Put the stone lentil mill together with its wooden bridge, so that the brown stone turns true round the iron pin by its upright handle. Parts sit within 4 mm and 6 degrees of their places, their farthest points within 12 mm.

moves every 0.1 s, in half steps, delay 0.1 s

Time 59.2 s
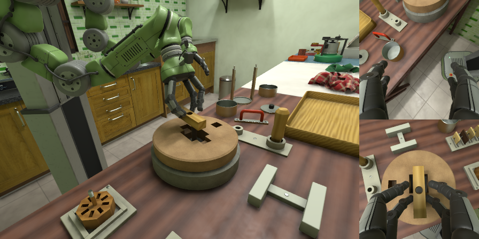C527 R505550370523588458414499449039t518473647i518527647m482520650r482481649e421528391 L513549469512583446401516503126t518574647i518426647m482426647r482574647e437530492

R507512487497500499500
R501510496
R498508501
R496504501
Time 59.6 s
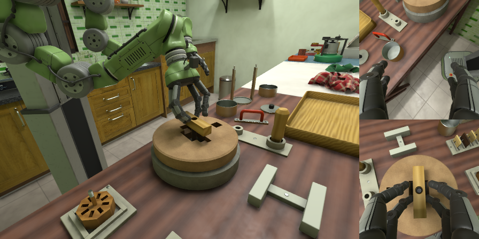C527 R508553366524587457414498449039t518473647i518527647m482520650r482481649e422529391 L513549469512583446401516503126t518574647i518426647m482426647r482574647e437530492

hold
hold
hold
R497504499499500498500
R497508499497500497500
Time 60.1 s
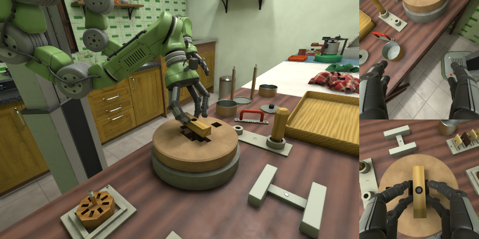C527 R507553367524587457414498449039t518473647i518527647m482520650r482481649e422529391 L513549469512583446401516503126t518574647i518426647m482426647r482574647e437530492

R496514499495500497500
R496518501495500497500
R496518501497500497500
R497510499
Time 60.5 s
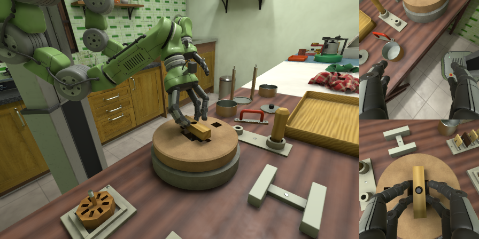C527 R507556366525585455414498449039t518473647i518527647m482520650r482481649e420531391 L513549469512583446401516503126t518574647i518426647m482426647r482574647e437530492

R500504500
R501502502
R501502502
R501500502
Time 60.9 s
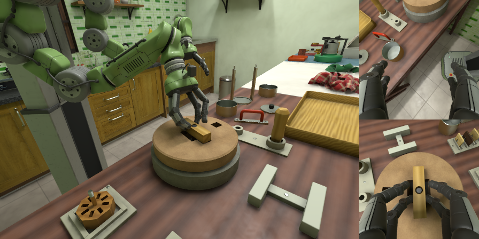C527 R508558367526585454414499449039t518473647i518527647m482520650r482481649e419532391 L513549469512583446401516503126t518574647i518426647m482426647r482574647e437530492

R498500501
R497502499
R495502497
R493502498
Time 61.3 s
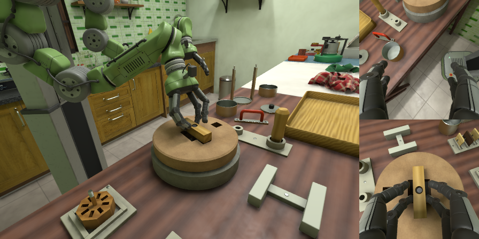C527 R508558367526585454414499449039t518473647i518527647m482520650r482481649e419532391 L513549469512583446401516503126t518574647i518426647m482426647r482574647e437530492

R496502501
hold
R499502503501500502500
R499502504503500501500
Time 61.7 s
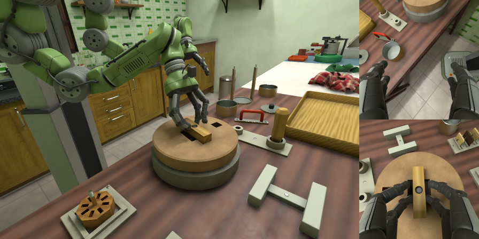C527 R508558367526585454414499449039t518473647i518527647m482519650r482481649e419532391 L513549469512583446401516503126t518574647i518426647m482426647r482574647e437530492

R499502503503500501500
R496502501503500501500
R494504500
R494504500503500501500
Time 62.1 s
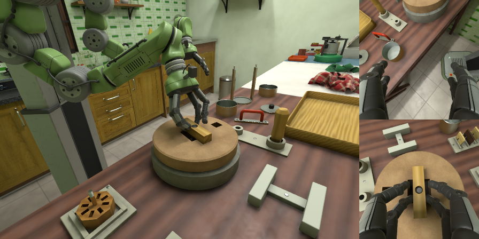C527 R508558367526586455414499449039t518473647i518527647m482520650r482481649e420532391 L513549469512583446401516503126t518574647i518426647m482426647r482574647e437530492

R496504499503500503500
R498506501
R498508501
R498512501
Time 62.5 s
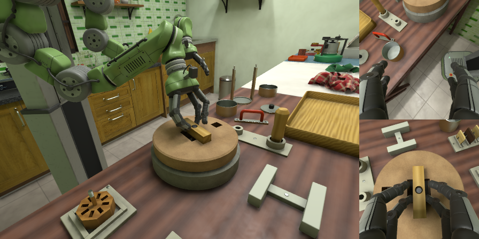C527 R508559366525587457414499449039t518473647i518527647m482519650r482481649e420532391 L513549469512583446401516503126t518574647i518426647m482426647r482574647e437530492

hold
hold
hold
hold
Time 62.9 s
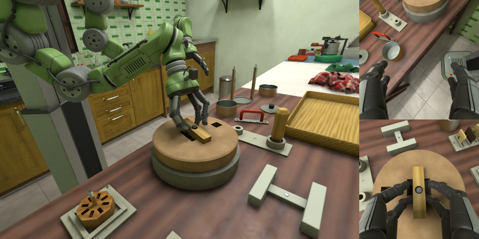C527 R508560367524587457414499449039t518473647i518527647m482519650r482481649e420532391 L513549469512583446401516503126t518574647i518426647m482426647r482574647e437530492

Rm500492498r500508498
R498502501m500497499r500503499
R498498501t500499500m500501500r500499500
R498494501503500501500t500498500i500502500m500501500r500499500
R497486499505500503500t500497500i500503500m500502500r500498500
R499482498508500504500t500497500i500504500m500502500r500498500
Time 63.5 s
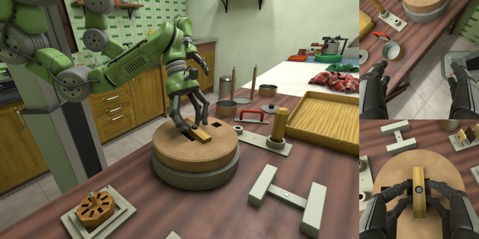C527 R508559367524587457414499449040t518472647i518527647m482521650r482479649e420532391 L513549469512583446401516503126t518574647i518426647m482426647r482574647e437530492

R499486498513498507500t500496500i500504500m500504499r500496499
R501492497518498509500t500499500i500502500
R501494496520500511500t500501500i500499500m500505498r500494498
R500496494520500511500t500504500i500497500m500506498r500495498
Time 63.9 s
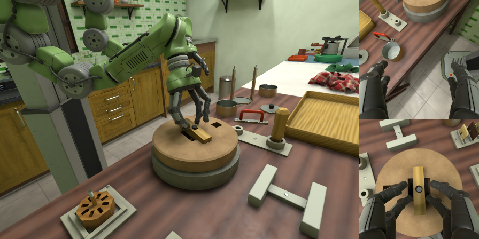C527 R508557366520592465414499448047t518468647i518532647m482524649r482476649e424529390 L513549469512583446401516503126t518574647i518426647m482426647r482574647e437530492

R500496494520500511500i500496500m500504498
R501494496520500511500m500502499r500499499
R501496496521500512500
R501496496521498512500m500499500
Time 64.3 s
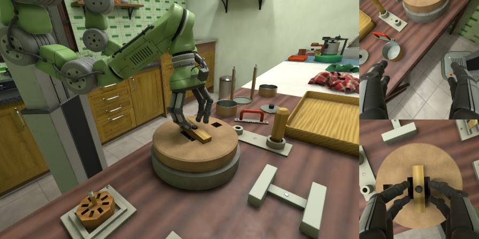C527 R508556366512597480414500448041t518472647i518528647m482528647r482472647e430525388 L514549469512583446401516503126t518574647i518426647m482426647r482574647e437530492

R501496496520498511500
R499496496518500509500
R499496498515500508500
R499496498513500507500e516478491
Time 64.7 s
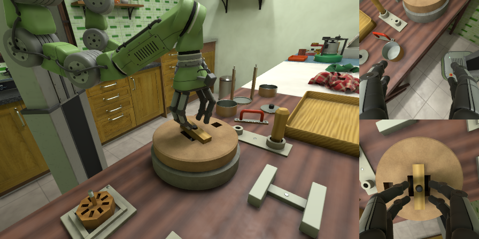C527 R508556365504600494415500448040t518472647i518528647m482528647r482472647e435520385 L513549469512583446401516503126t518574647i518426647m482426647r482574647e437530492

R497498499508500504500 Le503504501
Re503488497
R498500501
R498498501500500500500
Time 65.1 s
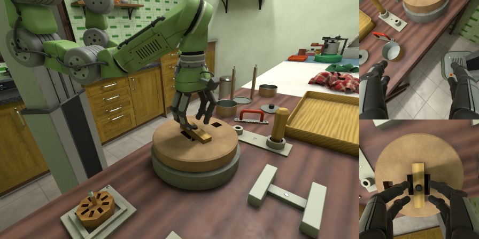C527 R508556365500600500415500448040t518472647i518528647m482528647r482472647e437517383 L513549469512583446401516503126t518574647i518426647m482426647r482574647e437530492

R498500501
hold
Rt500503500i500497500m500496500r500503500
Rt500506500i500495500m500494500r500505500
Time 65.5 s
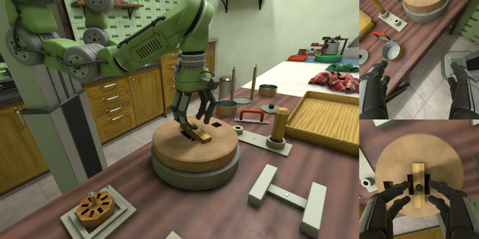C527 R509556365500600500415500448040t518472647i518528647m482527647r482472647e437516383 L513549469512583446401516503126t518574647i518426647m482426647r482574647e437530492

Ri500495500r500505500
Rt500506500i500495500m500494500r500505500
Rt500506500i500495500m500494500r500505500
Rt500506500i500495500m500494500r500505500
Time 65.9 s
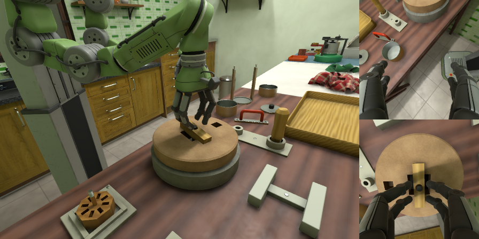C527 R509556365500600500415500448027t518479647i518522647m482521647r482477647e437516383 L513549469512583446401516503126t518574647i518426647m482426647r482574647e437530492

Rt500506500i500495500m500494500r500505500
Rt500506500i500495500m500494500r500505500
Rt500506500i500495500m500494500r500505500
Rt500506500i500495500m500494500r500505500
